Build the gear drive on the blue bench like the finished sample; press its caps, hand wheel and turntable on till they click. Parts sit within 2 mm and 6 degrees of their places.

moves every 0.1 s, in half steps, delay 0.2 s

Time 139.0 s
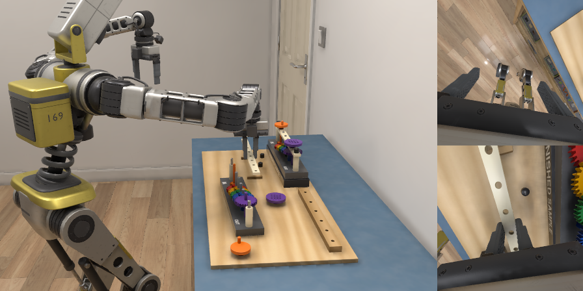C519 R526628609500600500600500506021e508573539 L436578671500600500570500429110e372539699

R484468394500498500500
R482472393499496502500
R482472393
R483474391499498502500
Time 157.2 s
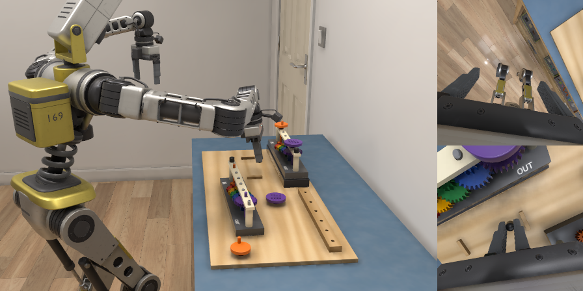C519 R534631603518598498484501401015e508576537 L436578671500600500570500429110e372539700

R485476392500490500500
R485478392500490500500
R485478392499490502500
R486476391499490502500
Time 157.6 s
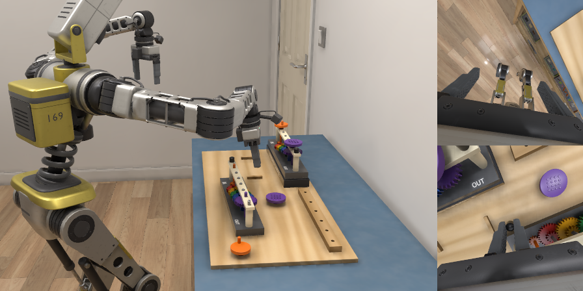C519 R530626580518598499491501400015e500570514 L436578671500600500570500429110e372539700

R483476391500492500500
R483476391500492500500e412472424
R485478392499490502500
R485478392499490502500
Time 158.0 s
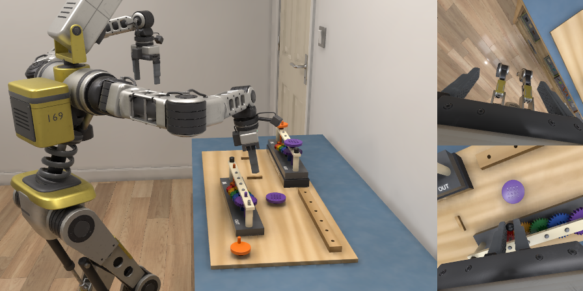C519 R527620556518598500498501400015e484562495 L436578671500600500570500429110e372539700

R483478391500490500500
R483478391500490500500
R485482392500492500500
R488494402500492500500e425498480
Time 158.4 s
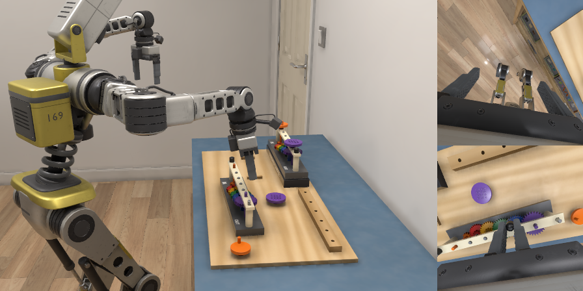C519 R523615530517598502506501400015e459556482 L436578671500600500570500429110e372539700

R489506416500492500500e446506488
R493518444
R496522472497498500500
R499516489
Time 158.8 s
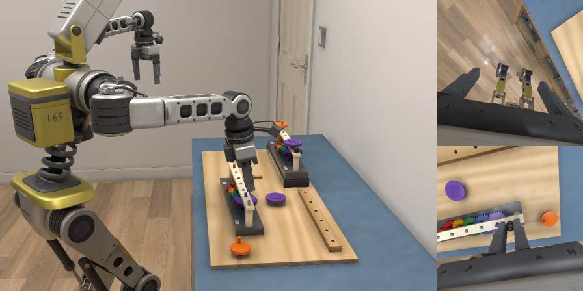C519 R520616513517598504511502401015e446556479 L436578671500600500570500429110e372539699

hold
hold
hold
R500506503
R500512503
